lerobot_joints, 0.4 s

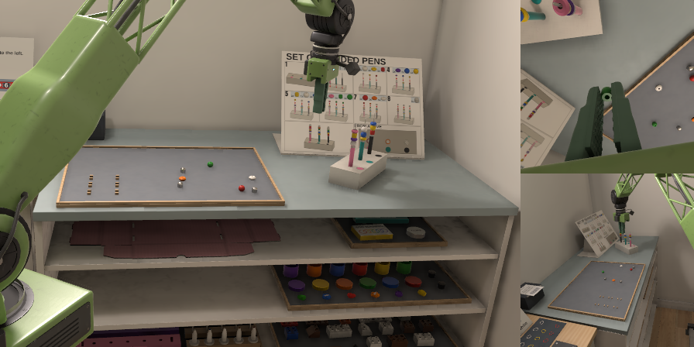R joints 15 40 82 0 58 73, 923 -235 173, 0 0 -100, -100 -3 0, 12. Torso joints 547. Base. Camera -543 -702 579, 86 36 -35, 41 -91 8
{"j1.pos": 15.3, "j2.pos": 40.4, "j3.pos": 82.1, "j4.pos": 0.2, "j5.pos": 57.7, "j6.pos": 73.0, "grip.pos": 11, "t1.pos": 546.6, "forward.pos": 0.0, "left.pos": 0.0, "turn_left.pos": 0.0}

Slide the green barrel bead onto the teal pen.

{"j1.pos": 18.3, "j2.pos": 47.7, "j3.pos": 65.8, "j4.pos": 0.1, "j5.pos": 66.7, "j6.pos": 69.6, "grip.pos": 9, "t1.pos": 546.6, "forward.pos": 0.0, "left.pos": -0.1, "turn_left.pos": 0.0}
